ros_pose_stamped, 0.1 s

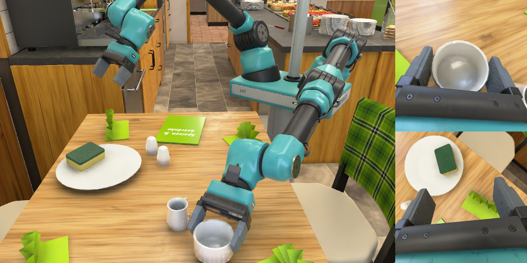R 818 -262 1006, 71 -7 -70, -5 -100 6, 94. L 1019 272 831, 88 12 -46, 13 -99 0, 81. Camera 1418 538 1305, -71 -54 -45, -60 80 -1
right_pose: {position: {x: 0.8176, y: -0.2618, z: 1.0060}, orientation: {x: 0.923, y: -0.012, z: 0.383, w: 0.035}}
right_gripper: {position: 0.0936}
left_pose: {position: {x: 1.0193, y: 0.2725, z: 0.8315}, orientation: {x: -0.853, y: -0.054, z: -0.518, w: 0.035}}
left_gripper: {position: 0.0813}

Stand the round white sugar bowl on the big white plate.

right_gripper: {position: 0.0932}
left_pose: {position: {x: 1.0194, y: 0.2725, z: 0.8313}, orientation: {x: -0.853, y: -0.054, z: -0.518, w: 0.036}}
left_gripper: {position: 0.0660}
